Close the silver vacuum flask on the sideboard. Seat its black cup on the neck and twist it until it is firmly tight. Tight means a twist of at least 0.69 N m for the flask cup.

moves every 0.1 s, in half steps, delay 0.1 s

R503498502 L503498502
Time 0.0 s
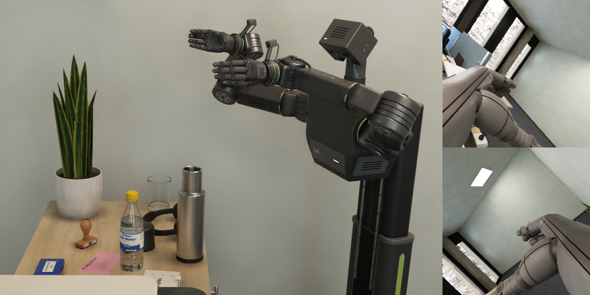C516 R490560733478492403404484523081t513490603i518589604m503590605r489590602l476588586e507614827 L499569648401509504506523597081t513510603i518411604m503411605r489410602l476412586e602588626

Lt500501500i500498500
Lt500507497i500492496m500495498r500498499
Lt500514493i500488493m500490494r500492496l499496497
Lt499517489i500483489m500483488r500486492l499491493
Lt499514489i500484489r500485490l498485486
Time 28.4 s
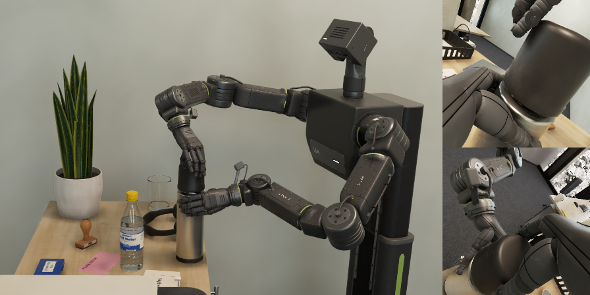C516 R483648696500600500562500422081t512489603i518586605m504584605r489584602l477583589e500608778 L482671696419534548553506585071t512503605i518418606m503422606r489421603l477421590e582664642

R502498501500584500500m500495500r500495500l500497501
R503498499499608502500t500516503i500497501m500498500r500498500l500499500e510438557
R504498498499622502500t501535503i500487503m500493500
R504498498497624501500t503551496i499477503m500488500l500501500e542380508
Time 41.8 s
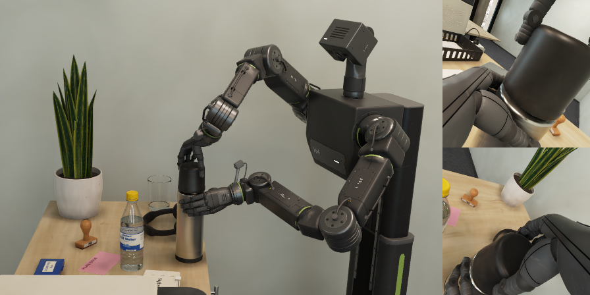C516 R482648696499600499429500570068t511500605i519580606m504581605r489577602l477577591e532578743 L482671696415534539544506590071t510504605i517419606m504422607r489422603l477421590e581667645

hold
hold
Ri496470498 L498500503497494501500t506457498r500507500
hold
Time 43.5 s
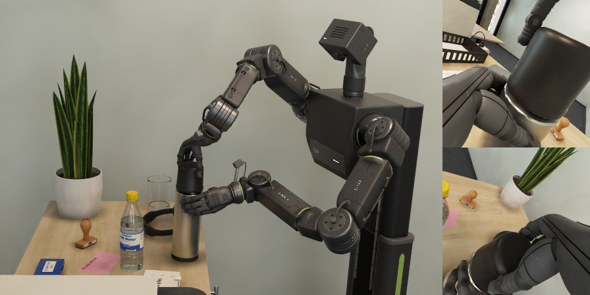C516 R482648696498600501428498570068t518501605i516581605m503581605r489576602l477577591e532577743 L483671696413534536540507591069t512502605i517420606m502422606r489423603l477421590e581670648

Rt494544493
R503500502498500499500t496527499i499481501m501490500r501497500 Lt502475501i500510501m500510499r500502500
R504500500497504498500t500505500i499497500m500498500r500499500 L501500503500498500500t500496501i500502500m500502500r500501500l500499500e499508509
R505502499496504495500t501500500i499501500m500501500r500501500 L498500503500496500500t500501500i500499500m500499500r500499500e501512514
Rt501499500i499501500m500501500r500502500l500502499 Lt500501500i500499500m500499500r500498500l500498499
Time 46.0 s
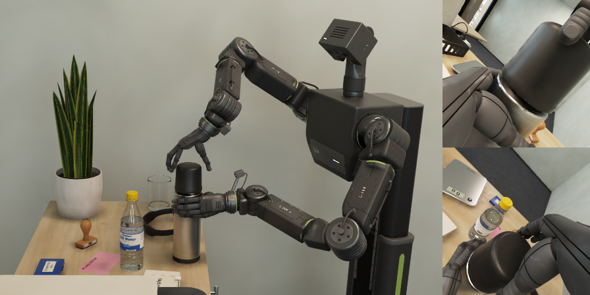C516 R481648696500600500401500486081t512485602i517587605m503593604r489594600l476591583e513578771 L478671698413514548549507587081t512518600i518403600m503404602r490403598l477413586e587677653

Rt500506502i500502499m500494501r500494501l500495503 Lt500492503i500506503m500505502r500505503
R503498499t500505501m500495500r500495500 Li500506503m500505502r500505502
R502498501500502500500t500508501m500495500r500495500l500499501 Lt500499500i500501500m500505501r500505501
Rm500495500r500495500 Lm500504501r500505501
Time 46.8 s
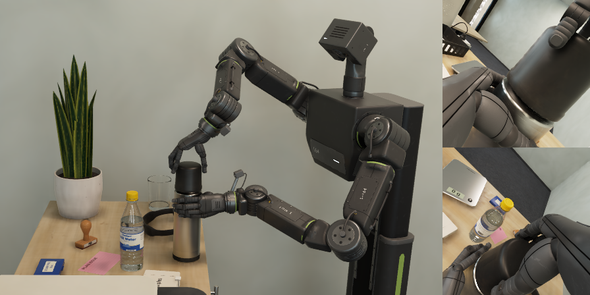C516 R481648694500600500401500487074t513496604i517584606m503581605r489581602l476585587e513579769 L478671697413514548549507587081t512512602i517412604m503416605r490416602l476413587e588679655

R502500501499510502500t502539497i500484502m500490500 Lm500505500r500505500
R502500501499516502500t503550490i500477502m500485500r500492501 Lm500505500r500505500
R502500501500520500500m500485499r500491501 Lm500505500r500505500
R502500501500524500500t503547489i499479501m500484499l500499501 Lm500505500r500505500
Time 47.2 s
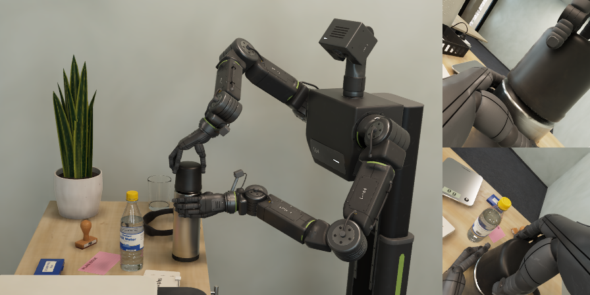C516 R481648694500600500400500493066t513502605i518579607m503581605r489580602l476580589e514579768 L478671697413514548549507587081t512512602i517412605m503422605r490422602l476413587e588679655

R502500501500526500500r501492500 Lt500501500m500505500r500505500
R501500503500526500500 Lt500493502i500504501m500502500r500499500l500501501
R502500504500526500500 Lt501472504i500514503m500506499r500497500l500502501
R503500502500526500500 Lt502453501i500523503m500510498
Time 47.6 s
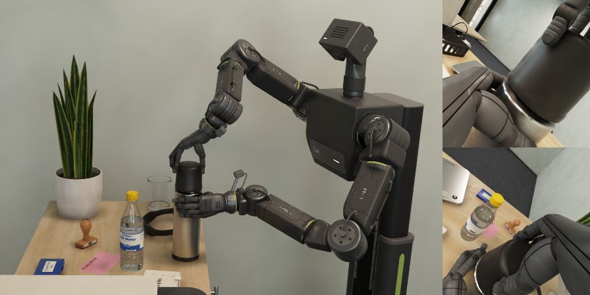C516 R481648694500600500400500507065t512502605i518578607m503580605r489579602l476579590e515579764 L478671697413514548549507587081t512514602i517414605m503426605r490426602l476414587e588679655

R503502502500524500500 Lt503449498i500523502m500513498r500503500
R503502502499522497500 Lm500514498r500507500l500498499
R503502502499516497500 Lt503453497r500506500
Rt509547489 Lr499500500
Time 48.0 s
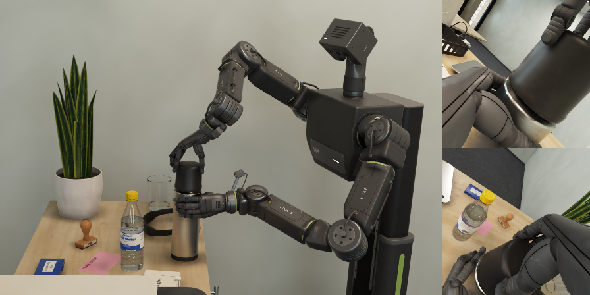C516 R480647694499600500402499521065t509502605i518578607m504581605r490581602l476579590e516580761 L479671697414514548550507587072t512507603i518419607m503426605r490425602l476415587e588679655

Lr500499500l500502501
hold
Rt511547489i497481500r500490501 Lr500504500
R502498501500500500500 L502498501500500500500r500505500l500498499
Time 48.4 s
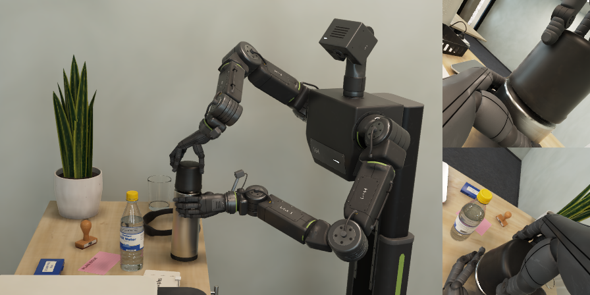C516 R480647694499600500403499524065t508502605i519578607m504581605r490581602l476579590e516580761 L479671697414514549550507586072t512507603i518419607m503426606r490424602l476416588e588679654

Rt512547489
Lt504453497i499521501r500501500
Ll500502501
Rt510541492i498485501m500486499r500492500 Lt503460499i499518502m500512498l500502501
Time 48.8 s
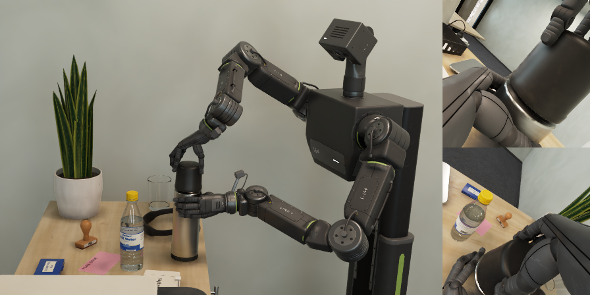C516 R480647694499600500403499522065t510502605i518578607m504581606r489580602l476579590e516580761 L479671697415513550551507586072t512507603i517419607m503426606r489425602l476415587e589679654

R503500502t504518500i499494501m500494500r500497500 L501500503t501483502i500507501m500505499r500501500l500501500
R505502503499502497500t499500500i500501500m500501500r500501500e504498493 L499500502500498500500t500501500i501500500m500499500r500501500l500498499e498506511
Rt500499500l500501499 Lt500501500i500499500m500499500r500499500l500497499e500508512
Rt500498500i500502499m500501500r500501500l500502499 Lt500502500i500499500m500499500r500498500l500497498
Rt500498500i500502499m500501500r500502500l500503499 Lt500501500i500497499m500498500r500497500l500497498
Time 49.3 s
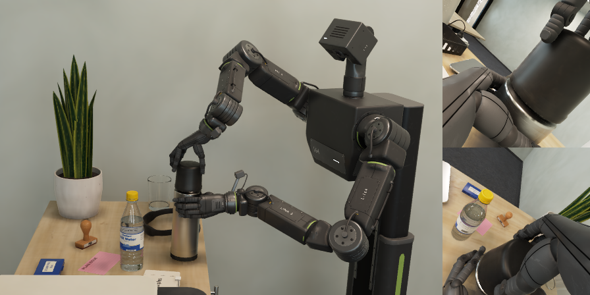C516 R480647694500600500403500523069t510500605i518580607m504583605r489583602l477579590e516579761 L479671697414513550551506586077t512510603i518418606m503424606r489424602l476413586e589679655

Rt500496500i500505498m500504500r500505500l499506497 Lt500502500i500495498m500495500r500495500l500495496
R501502505501492498500t501489497i499514494m500512498r500511498l500511494 L501498503498498496500t501504498i500487493m500484499r500488499l500490493
R499502509501482498500t502489497i499519491m500510498 L504496505496496495500t501509495i500478487m500480495r500481495l499487490e497504510
R497500512500472500500t502491497i499520488m500506498l500506496 L504496505496496495500t501513490i500478485m500481492r500479492l498486488
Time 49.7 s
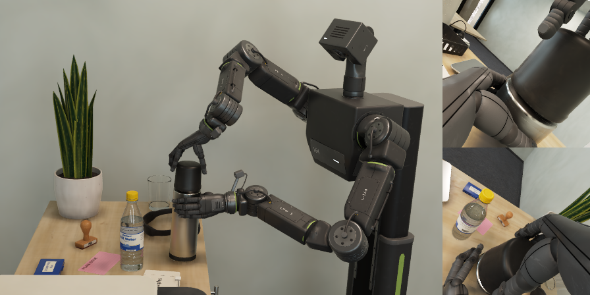C516 R480648694500600500402500521081t510493604i518588605m504591605r489590601l476587586e517579761 L478671697414515549550507586081t512516601i518410603m503414606r489415602l477407583e589679655

R496498514500468500500i500515489l500503498 L503496507498498496500t500510493i500486490m500487492l498492492
R498498515500468500500i500501498 L502498504t499503497i500496497m500492495r500492495
R497498512498470499500i500494504 Lt499500500i500502502l500499500
R499500509498478499500t501499500i500491506 Lt500498501i500504503l501502502
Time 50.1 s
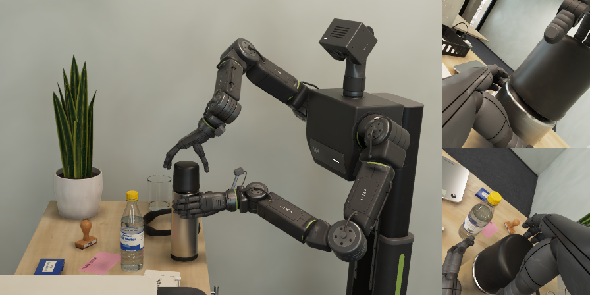C516 R480648696500600500400500502081t512486601i517602596m504594603r489594600l476591583e514578767 L479671698414517548549507587081t512526594i518393592m503397597r489397594l475397573e589680656

R499498506i500493505 Li500504504l501503503
Ri500496502 Li500502502
Li500501501
hold
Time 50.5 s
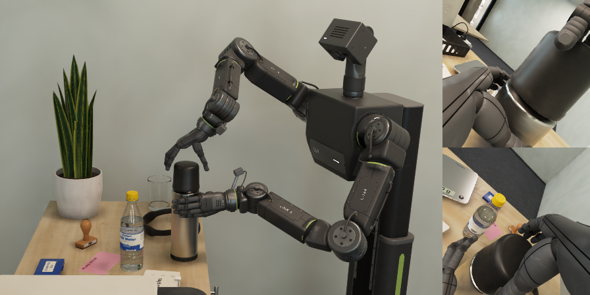C516 R479648697501600500400501494081t513485601i517593602m504594603r489594600l476591583e513578770 L479671698414517548549507587081t513525595i518397595m503396597r489396593l476402578e589680656

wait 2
R502500504t500507502i500497502m500495502r500496502l500495503 L501500503t500497502i500505503m500505503r500504503l500504504
R501500505r500495502 L500500504t500497503i500506504
Ri500496502m500495501 L499500506t500497503m500505504r500505503l500505504
R500498504t500502501i500495502m500496501r500496501 L499500506t500497502i500504503m500504503r500505503l500506505
Rm500494500r500494500 Lt500497501i500505503m500505503r500504503l500508505
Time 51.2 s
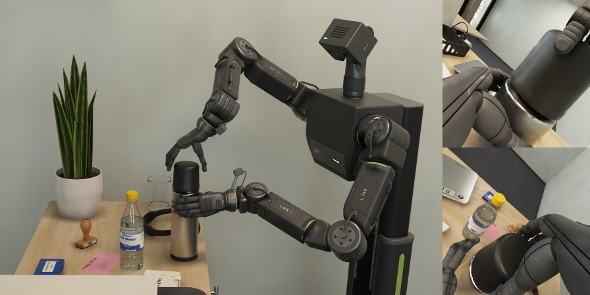C516 R479648698501600500400501495081t513491603i517590604m504589605r489590602l476587586e513578771 L478671698414517548549507587081t512522597i518402599m503401600r489400596l477407582e588680656

Rm500494500 L501498503t500496502i500505503m500506503r500504503l500506504
Rt500501501i500496501m500495500r500495500l500504498 Lt500496502i500506503m500505503r500504503l500503502
Ri500494500m500494500r500495500 Lt500497502i500505503m500505503r500505503
Rt500507500m500494500r500495500 Lt500496502i500505502m500505501r500506503l500502501
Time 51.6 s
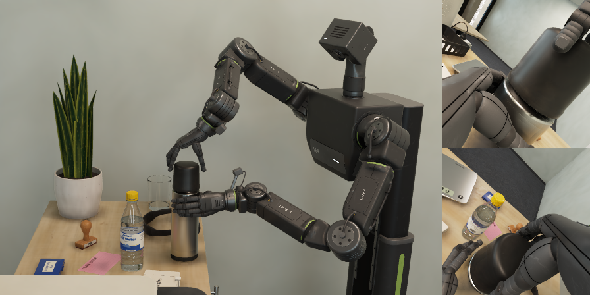C516 R479648698501600500400501495080t513492604i517586605m504583605r489583602l476587586e513578771 L478671698414517548549507587081t512517600i517407602m503407604r489405600l477414587e588680657

Rt500501500i500496500m499500500r500495500 Lt500495503i500504502m500506501r500506502l500504502
R503500502t500510503i500497501m500498500l500498501 L502500501t500495502i500504501m500505500r500506501
R502502501t500530504i500486502m500491500l500497502 Lt500495502i500502501m500506500r500505500
Rt501547499i500476501m500485499 L501502503t500495502i500497499m500505500r500504500l500502501
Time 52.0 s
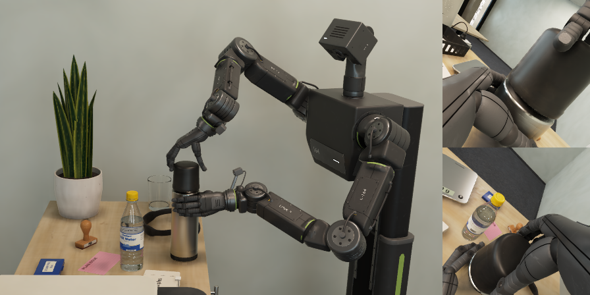C516 R479648698501600500400501495078t513492603i517582605m503582605r489578602l476590585e513578771 L478671698414517548549507587081t512512602i517413605m503414605r489412602l477418589e588680657

R502504501t502548495i499472500m500483499r501491500 Lt500495502m500505500r500504500l500502501
Rt502545494i499470499m501480498l500498501 Lt500491501i500498499m500505500r500504500l500503501
Rr501490500l500498501 Lt500498501m500505500r500504500l500504502
Rt501544494 L500500500t500491502i500506502m500503500l500499500
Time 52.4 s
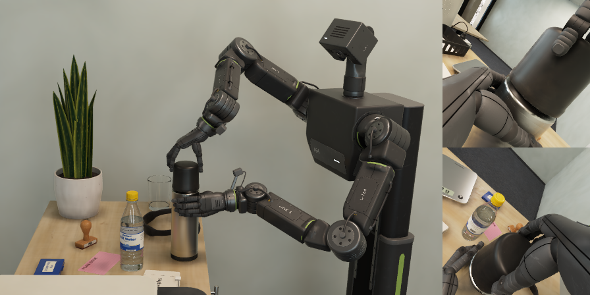C516 R479648698500600500400500495068t514501606i517582605m503582605r489577602l476587586e513578771 L478671699414517548549507587079t512507604i518410604m503419605r489418602l477420590e588680657

Rl500501499 Lt500472502i500515504m500507500
Lt502452498i500523504m500511500
Lt502448494i499525503m500514499r500506500
R502504501t500544494i499470499r501491500l500502499 L502502501t503450492i499525503m500516498r500508500
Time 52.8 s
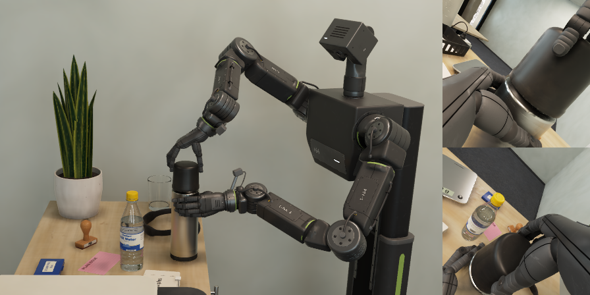C516 R479648698500600500400500495068t514501606i518581605m503581605r489576602l476586586e513579771 L478672698414517548549507587073t513503605i518414605m504420605r489419602l477421590e588680657

R503506502 Lm500517498l499500500
Lt502451492r501508500
L499504502r501509500
hold
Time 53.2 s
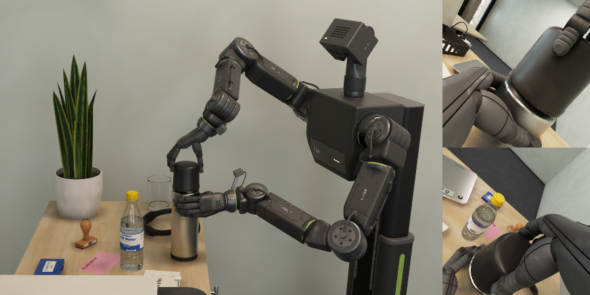C516 R479648698500600499400500495068t514501606i518581605m503581605r489576602l476588585e513579771 L478672698414517548549507587070t513502605i517416606m504421605r490421602l476422591e588680657

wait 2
R500506500501508498500
R500506500501516498500t499543495r501491500e507500481
R500506500500524500500
R501506503500526500500 L500502500
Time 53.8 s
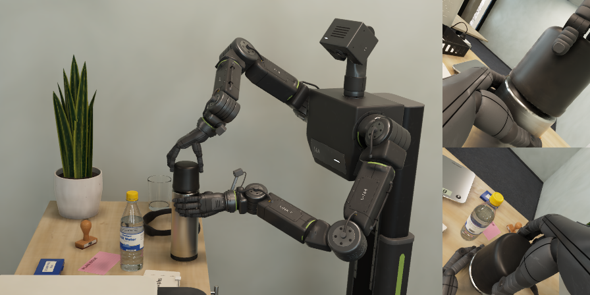C516 R479648698500600500400500498068t512500606i518581606m504581605r489576602l476588585e513579769 L478672698414517548549507587070t514502605i518416606m504421605r490421602l476422591e588680657

R501506503501528498500
R501506503501530498500t507544496 Lt500451492i500521502l501499500
R501506503501530498500
R501506503499528497500t512544496
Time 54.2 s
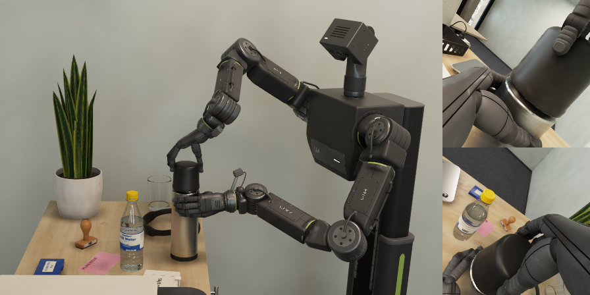C516 R479648697499600500401499513068t505500605i520579606m505581605r490577602l476588585e515579766 L478672699414517549550507586070t513502605i518417606m504421605r490421602l476422591e588680657

Rt516544496
Rt518544496i495473498
R502506504501508498500t520545496m497480499
Rt521545495r499490500
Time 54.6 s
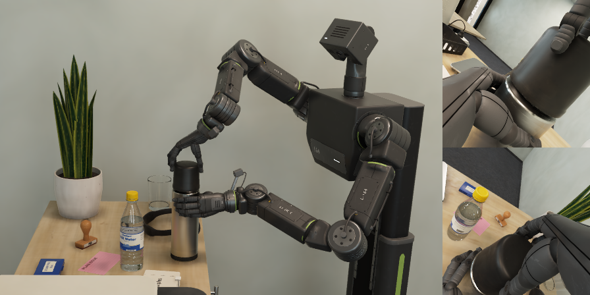C516 R479648697499600499403499522068t503500605i521579606m506581605r490578602l476588585e515579764 L478672699415517550551507586069t513502605i518418606m504421606r490421602l477421590e588680656

Rt522545495
R500500500500500500500 L500500500500500500500i499518502
R500500500t521545494
hold
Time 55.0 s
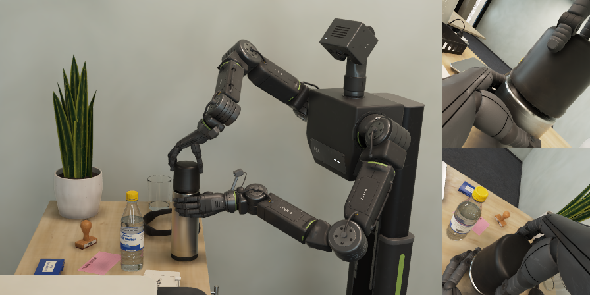C516 R479648698499600500402499522068t508499605i519579606m505581605r489576602l476588585e515579764 L478672699416517551552506585069t513501605i518418606m504421606r490421602l477421590e589680656

L501500503i499520503r500510501
Rt515546494i497472498m498483498r501495500
R502498501500500500500 L502500501500500500500
Lt501454493i499525503r500508500
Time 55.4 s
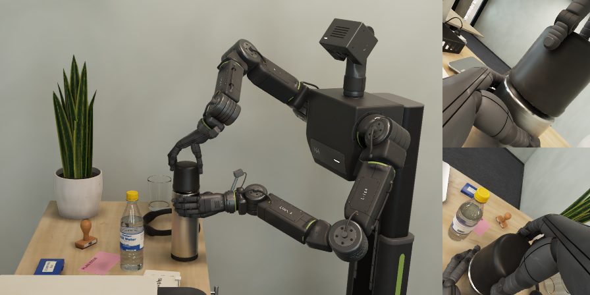C516 R479648697499600499402499520068t514499606i518579606m504580605r488574602l476588585e515579764 L478672698416517552554506584070t512500605i518413605m504421606r490421602l477421590e589679655

hold
L501500503
R501500503t509535498i499479500m500487499r501497500 Lt501464498i500516503m500513499r500506501
R501504503501510498500t503512501i499493501m500496500r500499500 Lt500488501i500504501m500504500r500502500
R501506503499514497500t500499500i500501500m500501500r500501500 Lt500501500i500499500m500499500r500499500
